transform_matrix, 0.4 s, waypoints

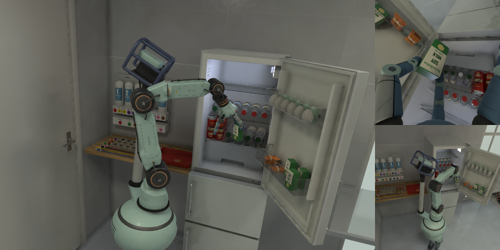R 399 -2 494, 58 5 -81, -17 98 -7, 96, tips 0 -44 148, 97 56 127, -8 10 148. Base. Camera -319 -1190 925, 34 89 -31, 94 -33 7
matrix: -0.797 -0.174 0.579 0.399 -0.181 0.982 0.047 -0.002 -0.577 -0.067 -0.814 0.494; gripper: 0.096; thumb: 0.000 -0.044 0.148; index: 0.097 0.056 0.127; middle: -0.008 0.010 0.148
base: 0.000 0.000 0.000

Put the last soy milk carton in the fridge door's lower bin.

matrix: -0.796 -0.173 0.580 0.397 -0.181 0.982 0.044 -0.002 -0.577 -0.070 -0.813 0.495; gripper: 0.081; thumb: 0.000 -0.032 0.146; index: 0.098 0.056 0.126; middle: -0.003 -0.002 0.143
base: 0.027 -0.055 -0.207
